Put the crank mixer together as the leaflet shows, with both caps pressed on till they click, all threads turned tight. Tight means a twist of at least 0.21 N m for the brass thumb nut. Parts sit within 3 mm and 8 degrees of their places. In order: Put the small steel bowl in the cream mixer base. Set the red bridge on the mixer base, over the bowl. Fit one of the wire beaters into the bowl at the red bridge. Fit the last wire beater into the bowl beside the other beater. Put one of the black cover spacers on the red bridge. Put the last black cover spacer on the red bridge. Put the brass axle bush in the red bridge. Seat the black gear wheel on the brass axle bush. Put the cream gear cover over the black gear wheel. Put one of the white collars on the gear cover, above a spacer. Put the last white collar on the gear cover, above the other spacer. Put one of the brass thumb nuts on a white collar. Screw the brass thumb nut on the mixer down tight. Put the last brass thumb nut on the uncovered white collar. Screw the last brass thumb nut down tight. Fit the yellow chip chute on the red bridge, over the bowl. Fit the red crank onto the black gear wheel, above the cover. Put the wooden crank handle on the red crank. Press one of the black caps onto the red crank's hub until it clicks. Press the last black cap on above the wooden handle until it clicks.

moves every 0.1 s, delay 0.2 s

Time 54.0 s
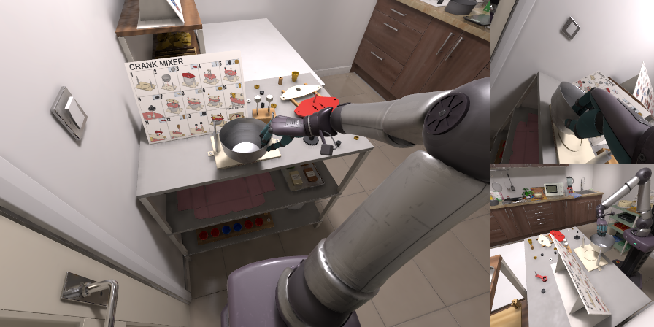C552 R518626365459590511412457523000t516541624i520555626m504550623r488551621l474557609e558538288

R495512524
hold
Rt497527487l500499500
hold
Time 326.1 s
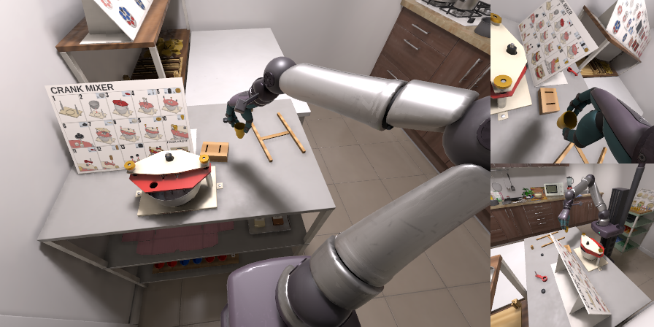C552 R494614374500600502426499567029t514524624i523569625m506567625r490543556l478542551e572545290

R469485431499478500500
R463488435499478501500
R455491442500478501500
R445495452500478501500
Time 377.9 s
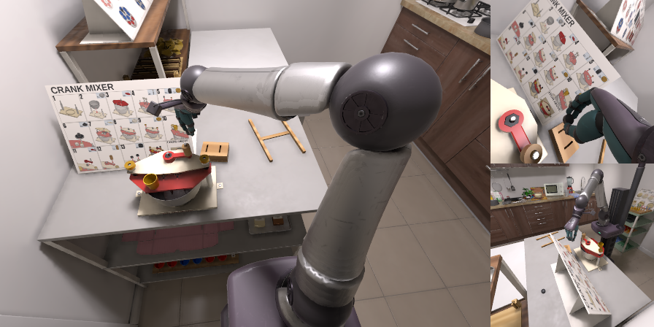C552 R454615373500600500445500583016t515532624i523564626m506563625r490543556l478541551e533536294

R482489457
R490494473
R496497485499499500500
R499498494
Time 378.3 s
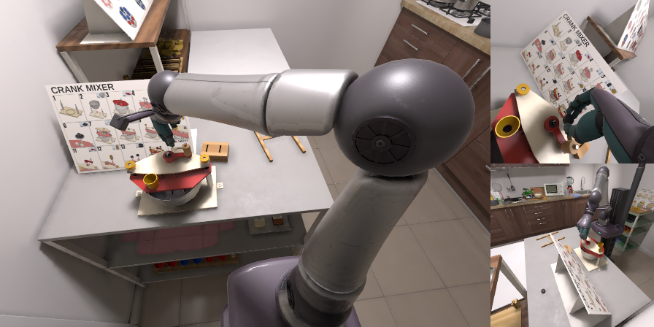C552 R444610356500600501442500582016t515532624i523564626m506563625r490543556l478541551e531533284

hold
hold
hold
hold
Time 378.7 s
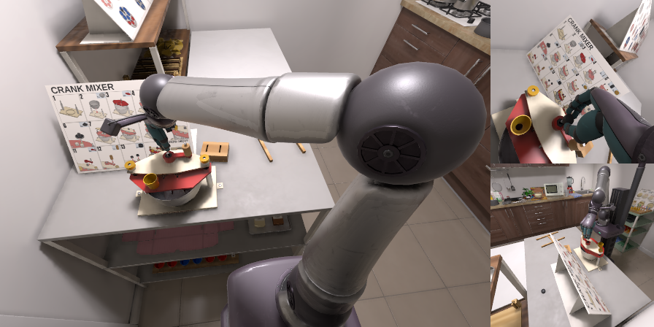C552 R443609352500600500442500581016t515532624i523564626m506563625r490543556l478541551e531532283

R501502499t501509497i500495498
R501504499
R501506499
R501506499
R501506500
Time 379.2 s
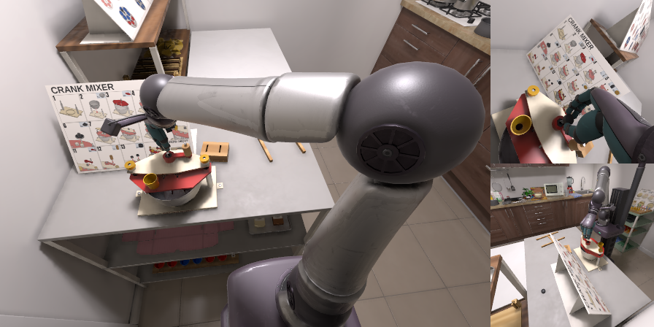C552 R443610352500600500442500581016t515532624i524563625m506562625r490543556l478541551e531532283

R501506499
R501506499t501506499i499497499m500497499
R501507499
R501507499r500500501
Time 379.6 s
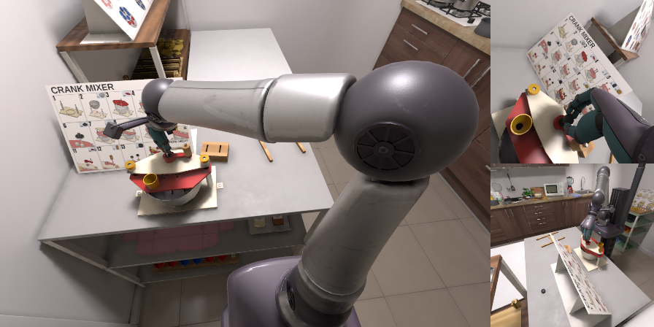C552 R443612353500600500442500581016t515532624i524563625m506562625r490543556l478541551e530532284

R501507499l501500501
R501506499
R501506499
R501506500
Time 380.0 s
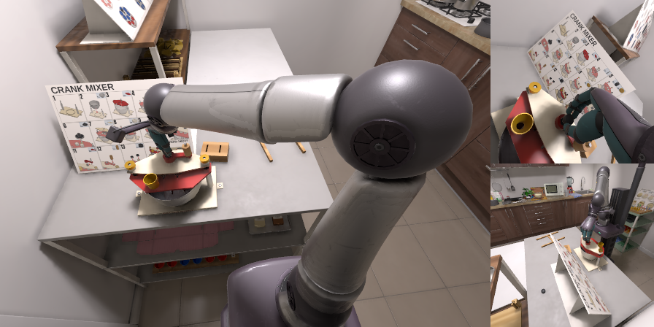C552 R443614353500600500442501581017t515531624i524564625m506562625r490543557l478541551e530533285

R502506500
hold
R501502499
hold
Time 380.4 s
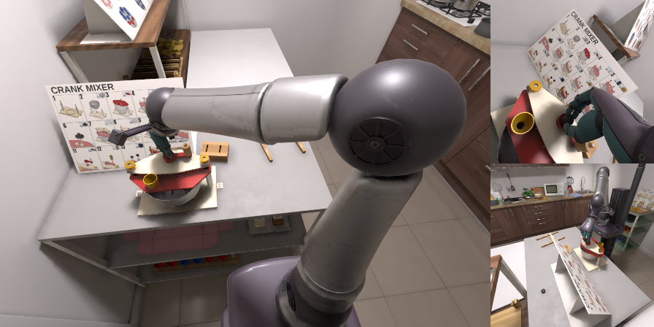C552 R443616353500600500442500581017t515531625i524564625m506562625r490543557l479541552e530533285

hold
hold
R501500499t502513496i499494499m500495498r500499501
R501502499t503521493i499491497m499491496
R501504499t503523492i498490497m499490496r500500499
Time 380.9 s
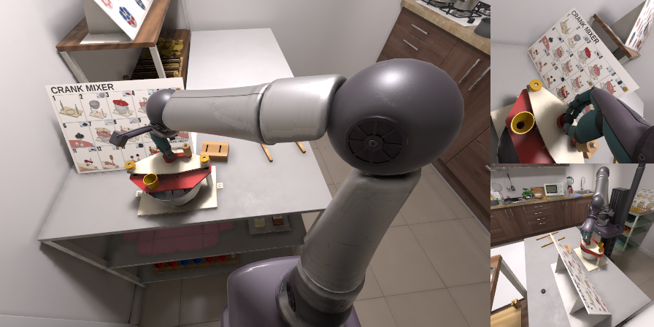C552 R443617353500600500442500581017t515531625i524563625m506562625r490543557l479541552e530533286

R501506499i498490497l500500499
R501508499t503525490i498488496m500489495
R501509499t503528489i498487496m500488495
R501510499t503531487i498485495m500487495
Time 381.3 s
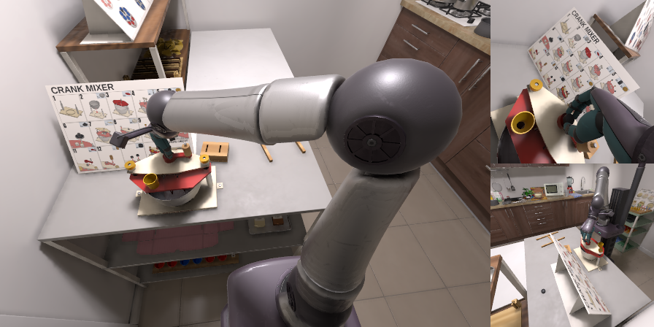C552 R442617353500600500442500581015t516533624i523563625m505561624r490543557l479541552e529533286

R501510499t503530487
R502511499i498487495
Rt503531486m500488494r500501499
hold
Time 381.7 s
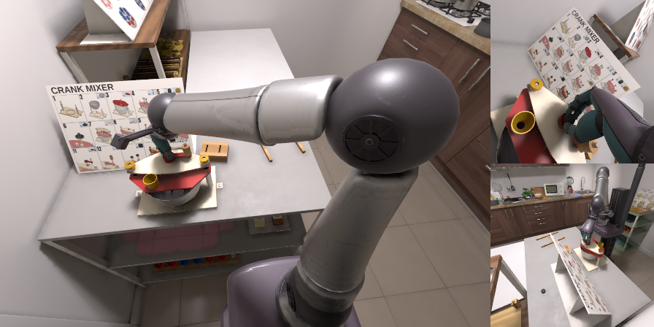C552 R442618353499600501442499581013t516533624i524561624m505560624r490543556l478541551e529533286

hold
R501508499
R501507499
R501505499
R501503499
R501501499
R501499499
R501498499
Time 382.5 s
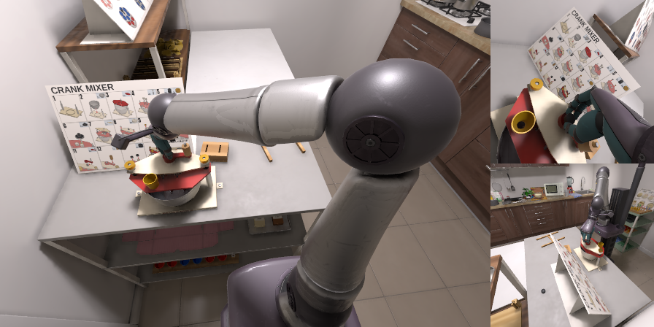C552 R442618353499600500442499581012t516534624i524561624m505560624r490543556l478541551e529533286

R501496499
hold
Rt502523491i498490497m501490496l500501499
Rt502524490
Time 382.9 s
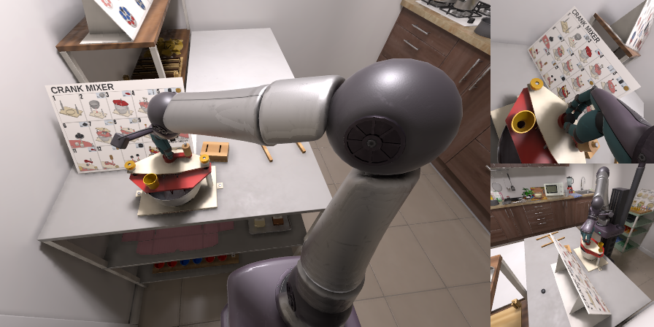C552 R443618352500600500442500581013t516534624i524562624m505561624r490543556l478541551e529533286

Rt503527488i497488496m500488495
Rt503530486i497486495m500486493
hold
R501499499
Rt503530487
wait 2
Rt502526490i498488496m499488495
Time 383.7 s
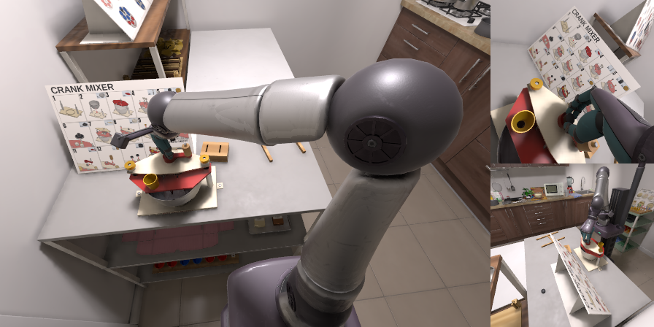C552 R443618353500600500442500581013t516534624i524563625m506561624r490543556l478542550e529533285

Rt501511497i499495499m500495498
Rt500499500i500501500m500501500
Rt500497500i500503500m501503500
Rt500496500i500505500m500505500
Rt500491499i500508500m500508500r500498504l500498503
Rm500508500l500499503
Rt499495500i500502500m500504500r500498507l500499504
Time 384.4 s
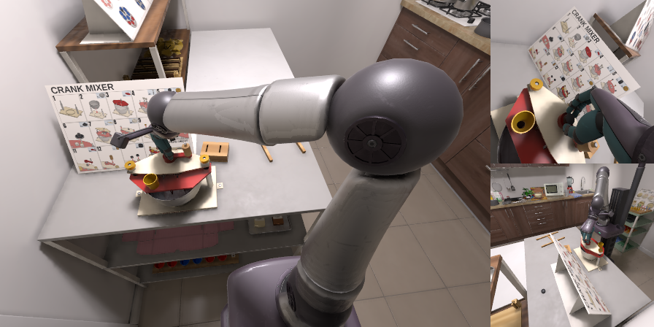C552 R443618352500600500442500581022t516529624i524567625m506565625r490543556l478542550e529533285

R502499499r500500504l500499502
R502490499t499501501m500499501r500500504l501497504
R502479500l501498503
R508467505501503500500r500500502l501499503
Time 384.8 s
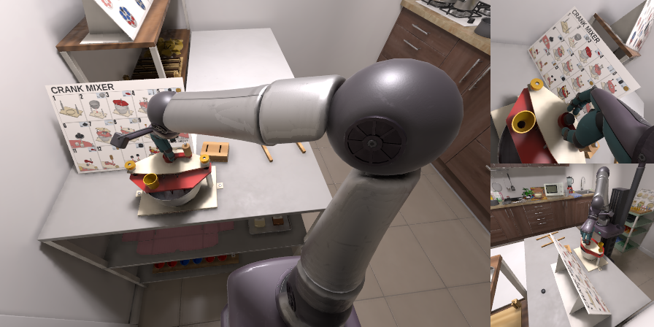C552 R443618352500600500442500581033t515523624i524570625m506571625r490541562l478540555e529533286

R518460511501507500500r500500502
R532461520500512500500l500500502
R545467528500516500500r500499501
R555478534500519500500r500499501
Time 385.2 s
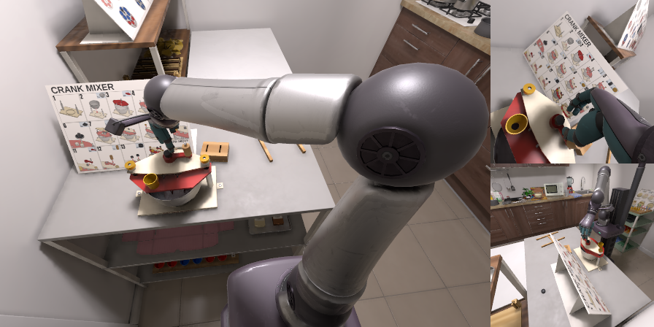C552 R445608354500600500445500583031t515524625i524570625m506570626r490541565l479539558e531532282

R560490538500520500500
R563498539500519500500
R564502540500519500500
R564504540500519500500
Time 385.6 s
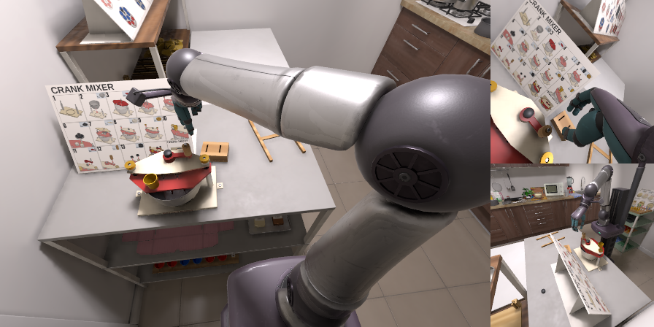C552 R462602365500600500462500593031t515524625i524570625m506570626r490540566l478539559e532531276

R563504539501519500500
R555504533501516500500
R544503526501512500500
R528501516500508500500
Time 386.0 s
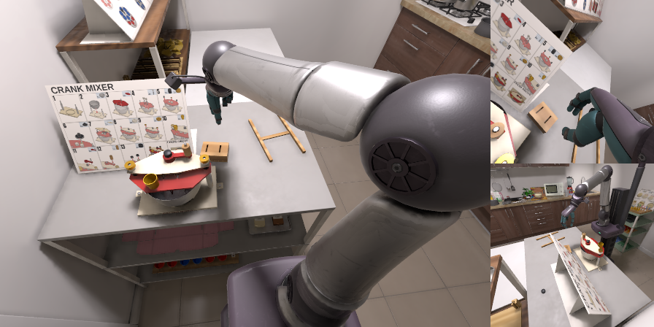C552 R481603377500600500482500598031t515524625i524570625m506570626r490540566l478539559e533531276

hold
hold
hold
hold
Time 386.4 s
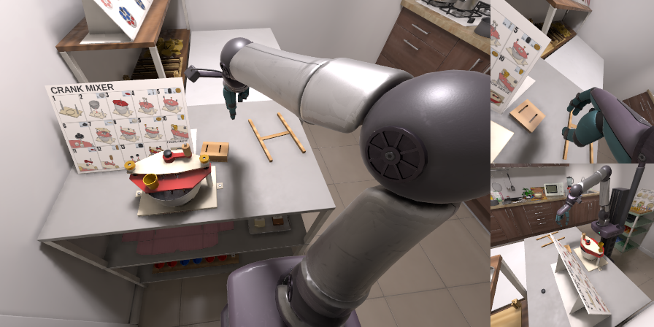C552 R490604382500600500490500600031t515524625i524570625m506570626r490540566l478539559e534531278

hold
Rt500499500i500501501
Rt500493501i499508502m499492495
Rt500481501i497520502m499478480
Rt500471500i494526500m499476464
Rt500471498i493524498m500483458
Rt500480497i496517497m500493472
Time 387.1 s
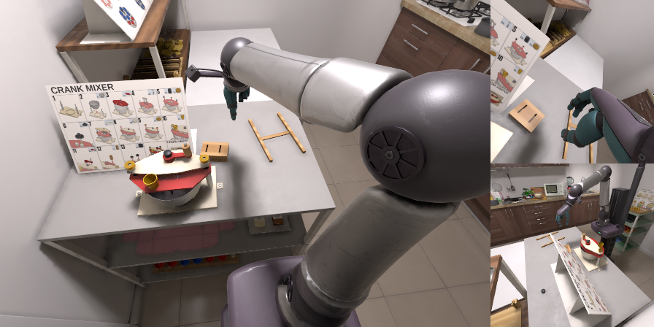C552 R490604382500600500491500600038t515517626i523579627m506561619r490540566l478539559e534531278

Ri497509497m501499485
hold
Rm501500496
hold
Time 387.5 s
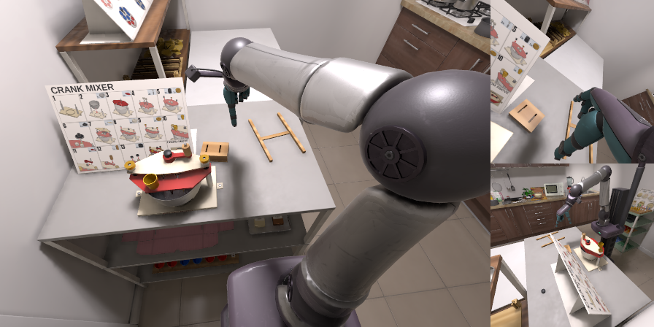C552 R490604382500600500491500600070t515489623i517604625m505543578r490540566l478539559e534531278

Rm500500499 B499493500
B497481500
R504499499 B494466501
B492453501
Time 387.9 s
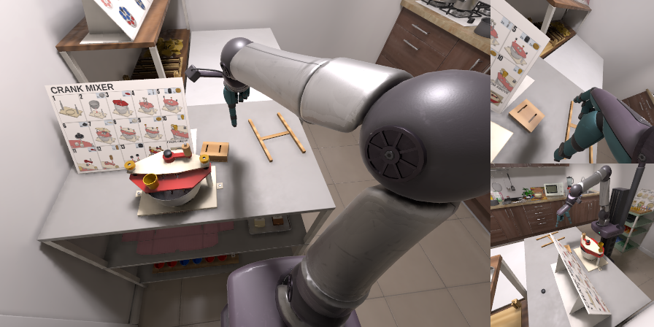C552 R490604382500600500491500600071t515488623i516602625m506543574r490540566l478539559e535531278

B491444501
B490440500
B490441500
B491446501
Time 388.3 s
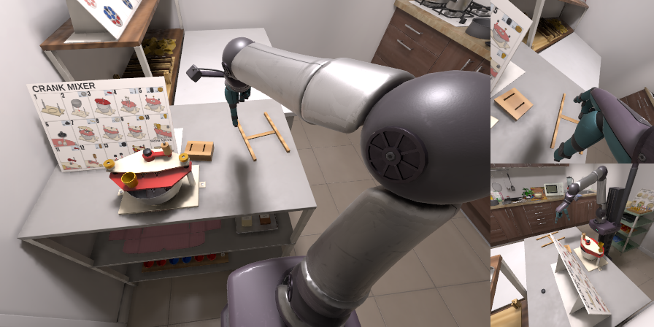C552 R491604382500600500491500600071t515488623i516602625m506544574r490540566l478539559e535531278

B493454501
B494465500
B496479500
B499492501
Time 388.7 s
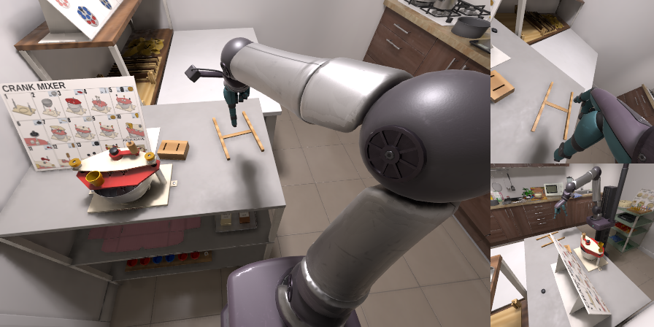C552 R490604382500600500491500600071t515488623i516602625m506544574r490540566l478539559e533531278

B500498505
B501495511
B500490519
B500485526
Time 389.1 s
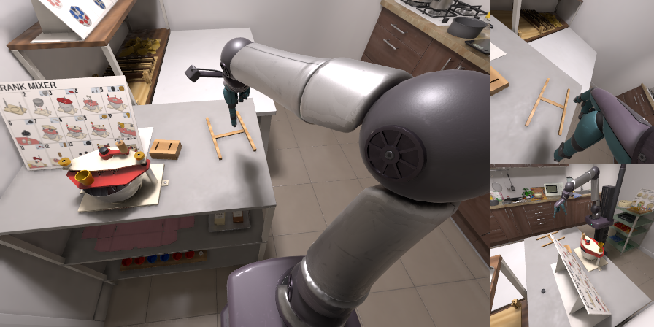C552 R490604382500600500491500600071t515488623i516602625m506544574r490540566l478539559e534531278

B500481532
B501477538
B501473545
B501470551
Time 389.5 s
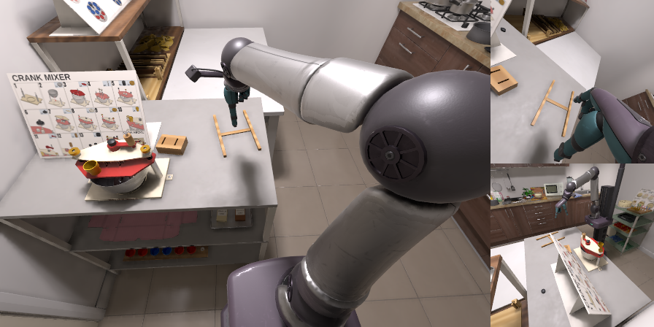C552 R490604382500600500491500600071t515488623i516602625m506544574r490540566l478539559e535531278

B502468557
B502465561
B502462566
B503459571
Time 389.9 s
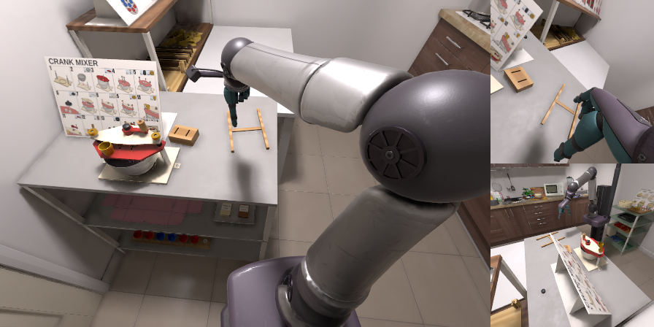C552 R490604382500600500491500600071t515488623i516602625m506544574r490540566l478539559e534531278

B503457575
B503455578
B503454580
B504453582
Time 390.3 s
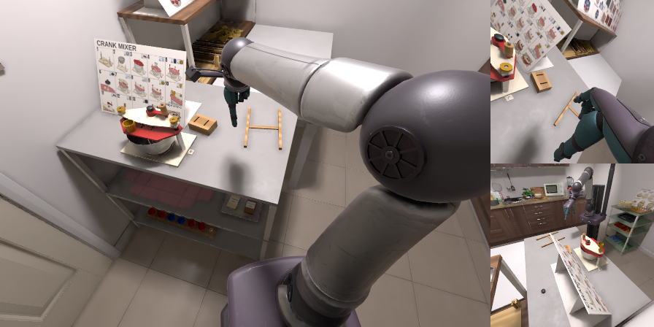C552 R490604382500600500491500600071t515488623i516602625m506544574r490540566l478539559e534531278

B504452584
B504451586
B504450587
B504450587
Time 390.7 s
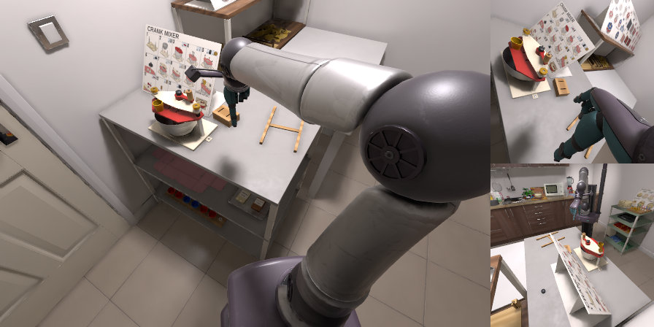C552 R490604382500600500491500600071t515488623i516602625m506544574r490540566l478539559e534531278

B504451586
B504452584
B504452582
B503453581
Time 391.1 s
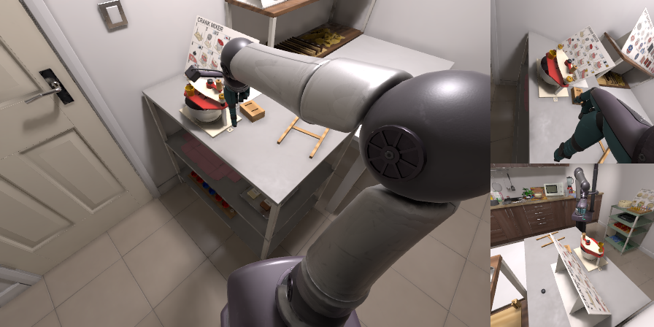C552 R490604382500600500491500600071t515488623i516602625m506544574r490540566l478539559e534531278

B503455578
B503458575
B503460571
B502462566
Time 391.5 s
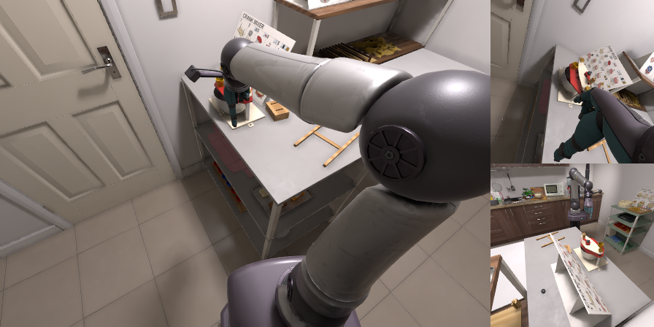C552 R490604382500600500491500600071t515488623i516602625m506544574r490540566l478539559e534531278

B502464561
B502467557
B502471552
B501474545
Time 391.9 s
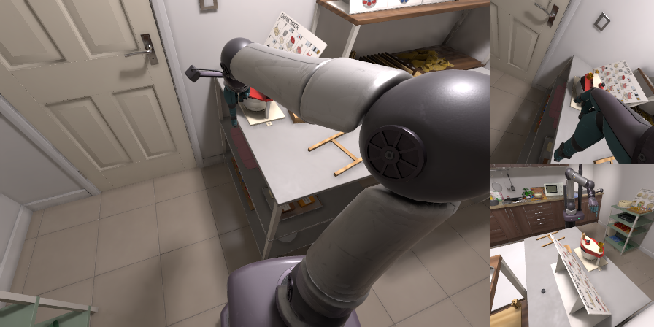C552 R490604382500600500491500600071t515488623i516602625m506544574r490540566l478539559e534531278

B501478539
B500481532
B500485526
B500489519
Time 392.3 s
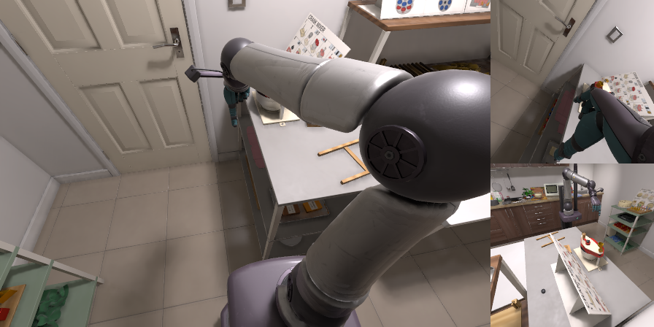C552 R490604382500600500491500600071t515488623i516602625m506544574r490540566l478539559e534531278

B500493512
B500497505
B501495501
B502486500
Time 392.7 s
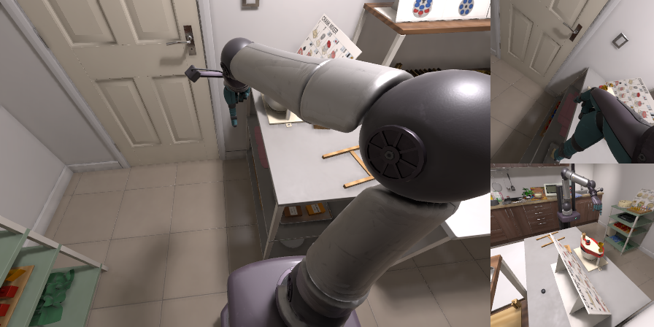C552 R490604382500600500491500600071t515488623i516602625m506544574r490540566l478539559e534531278

B502474500
B503463500
B504453500
B506445500
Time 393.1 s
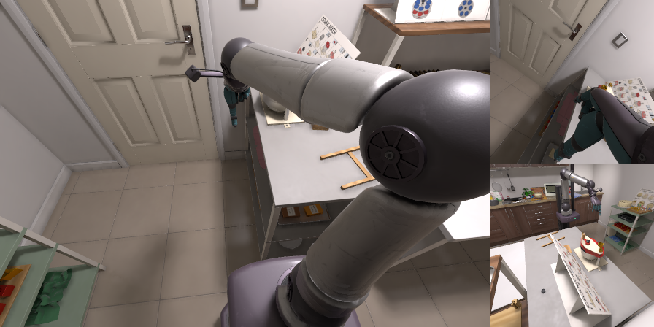C552 R491604382500600500491500600071t515488623i516602625m506544574r490540566l478539559e535531278

B506439500
B506435500
B506433500
B507433500
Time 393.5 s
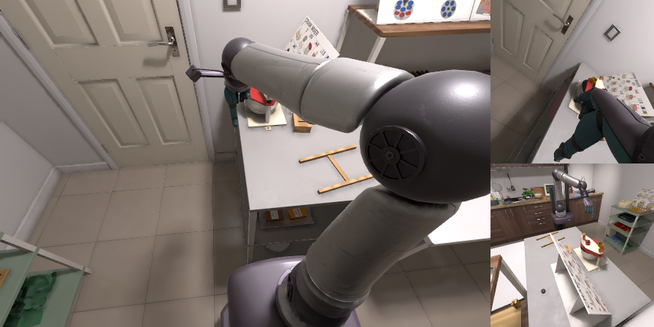C552 R491604382500600500491500600071t515488623i516602625m506544574r490540566l478539559e535531278

B507435500
B506438500
B505444500
B504451500
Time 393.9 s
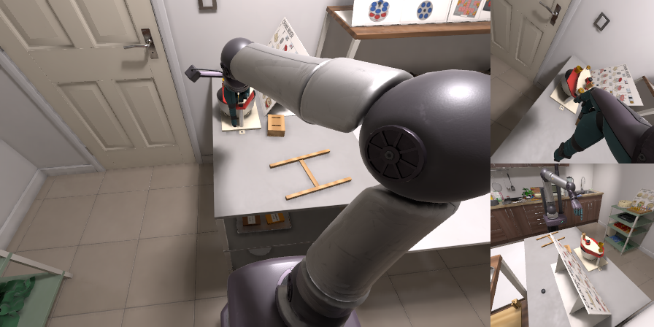C552 R490604382500600500491500600071t515488623i516602625m506544574r490540566l478539559e534531278

B504460500
B503470500
B502481500
hold
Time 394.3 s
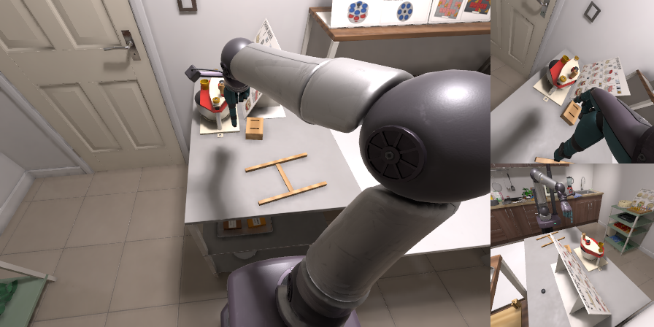C552 R490604382500600500491500600071t515488623i516602625m506544574r490540566l478539559e533531278

hold
hold
B500499500
hold
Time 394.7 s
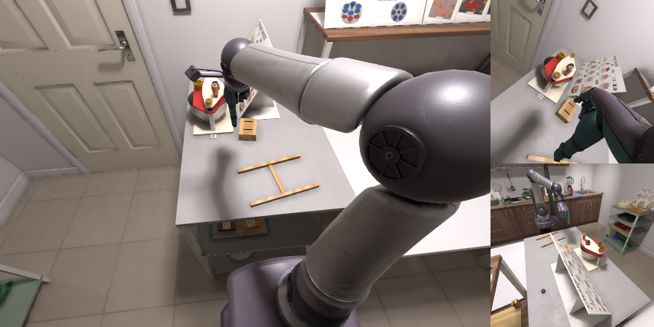C552 R490604382500600500491500600071t515488623i516602625m506544574r490540566l478539559e534531278

hold
hold
hold
hold
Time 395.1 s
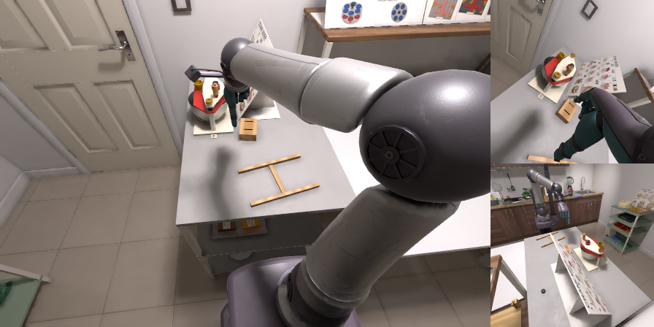C552 R490604382500600500491500600071t515488623i516602625m506544574r490540566l478539559e534531278

hold
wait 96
R508504507500502501500t500505501i499498500
R516509515500505503500t500517502i499488501
R529516528500508506500
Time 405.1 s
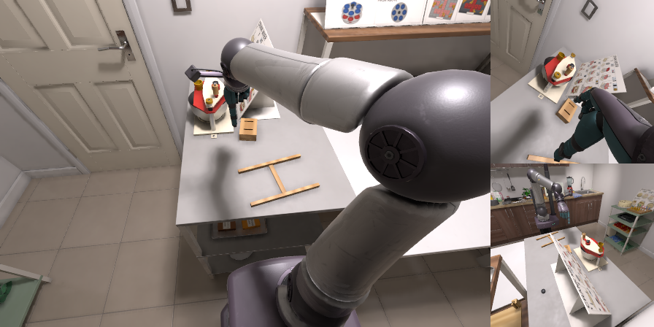C552 R490604382500600500491500600071t515488623i516602625m506544574r490540566l478539559e534531278

R537521538500511509500t500513500i500493499
R544525545501513512500t500510500i500494499
R547526549501515514500t500511500i500491500
R548526550502515515500t500512500i500489500
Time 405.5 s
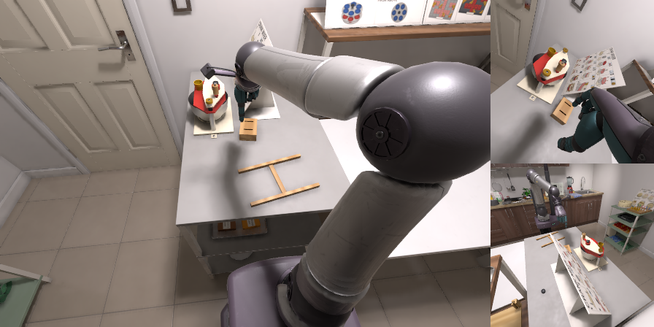C552 R498609391494600500499500600047t515505625i515590626m506544574r490540566l478539559e536532283

R548526550503515515500t500510500i500489500
R547527550504515515500t500509500i500489500
R547527550504516514500t501505499i501493499m500500499r500500499
R546527551505516514500t500501500i500495500m501500500r499500500
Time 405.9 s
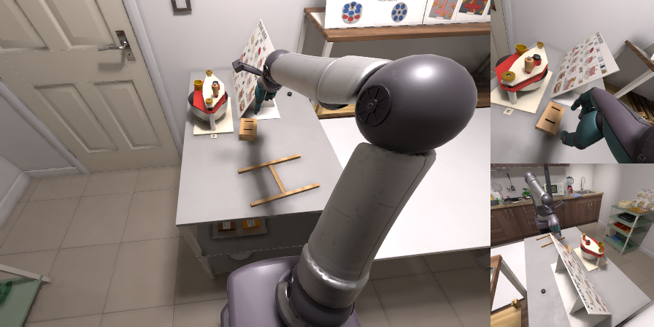C552 R512617407478598504515499599028t515518625i515577626m506544574r490540566l478539559e541536294

R545526551505517514500t500503499i500493499m501500500
R545526551506517514500t501513497i502485497m500500498r500500498l501501498
R545526551507517514500t500504499i500496499m499500500r501500500l501500500
R545526551508517514500t499498501i499505501r500500501
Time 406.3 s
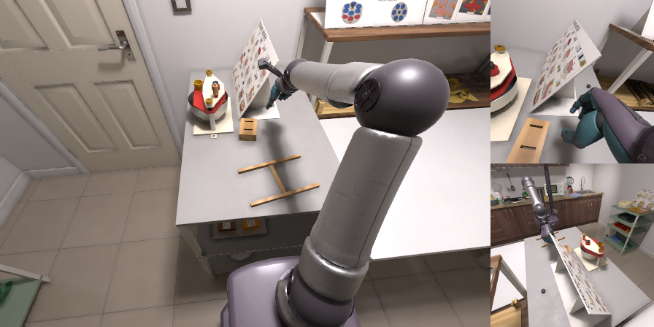C552 R526625423465593513532498595019t515522624i515569625m507544574r490540566l478539559e547543306

R546526550509517514500t499493502
R545525550509517514500m500500501l500500501
R543524551510517514500i500502500
R537521554510518513500
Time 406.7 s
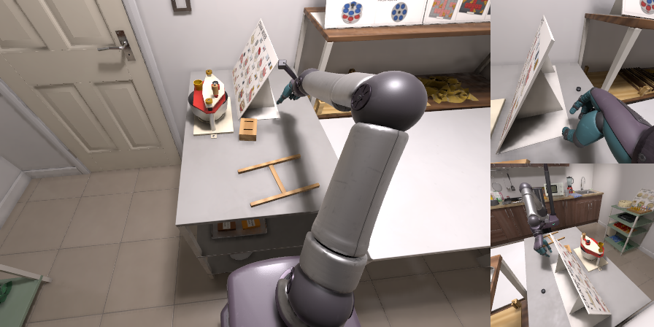C552 R539633439455585528549497587019t515523624i515570625m506544574r490540566l479539559e554553318

R531517557510520511500
R523515559509521509500
R517515560508522507500
R513517559507523505500
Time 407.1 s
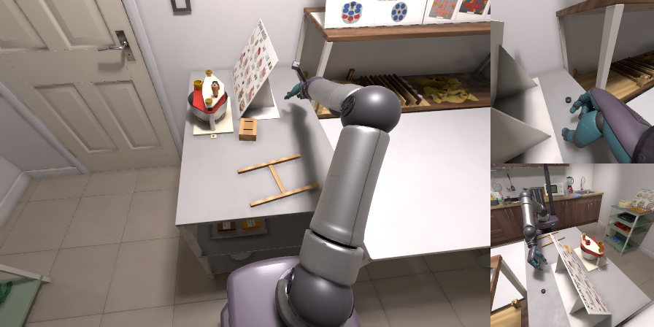C552 R551640457452575545565497576020t515522625i515571625m506544574r490540566l479539560e557566329

R510518556506523503500
R505515546505519502500
R500511535504515501500
R497506521
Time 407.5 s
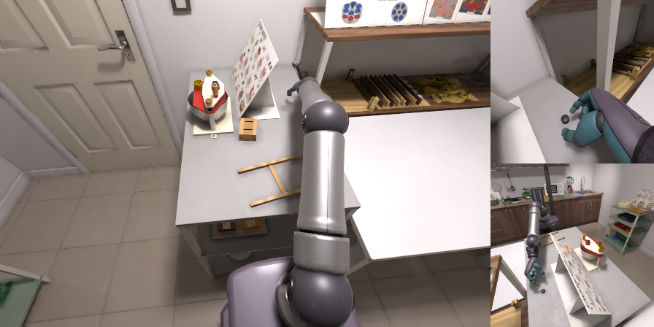C552 R559646475460569560582497557020t515522625i515571625m506544574r490540566l479539560e544583342

hold
hold
hold
hold
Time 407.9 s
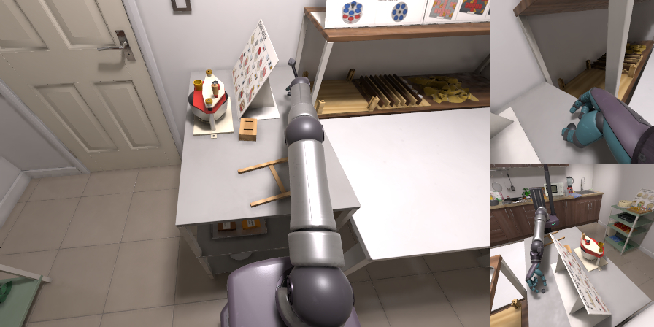C552 R559648483466567566587496549020t515522625i515571625m506544574r490540566l479539560e537599348

hold
hold
hold
R500499498
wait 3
R499505498
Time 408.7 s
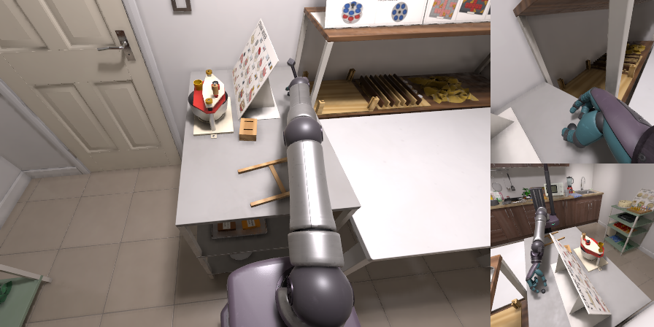C552 R558648483466567566587496549020t515522625i515571625m506544574r490540566l479539560e537599348

R499512499
R499518499
R500519499
R500516499
